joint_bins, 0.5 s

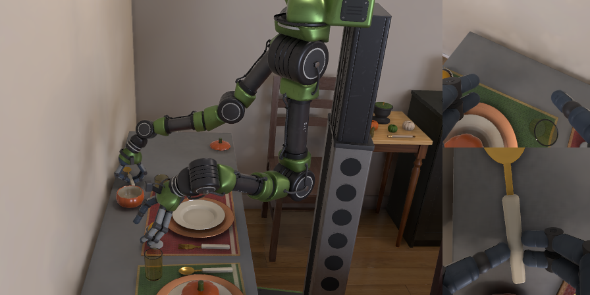R joints -2 27 50 25 -42 142, 670 -170 779, 0 1 -100, -89 -46 0, 10, tips 0 -14 128, 12 13 130, -12 13 130. L joints 44 -11 127 47 -87 72, 452 436 1004, 55 33 -77, 52 -86 0, 79, tips 0 48 144, 12 -48 145, -12 -48 145. Torso joints 696. Base. Camera 147 1464 1768, 9 -89 -44, -99 -12 4

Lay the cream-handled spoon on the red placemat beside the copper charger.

133 84 236 147 40 90 0 128 128 128 128 128 128 128 128 128 66 121 113 121 157 126 253 128 138 128 128 119 128 128 120 128 128 128 128 128
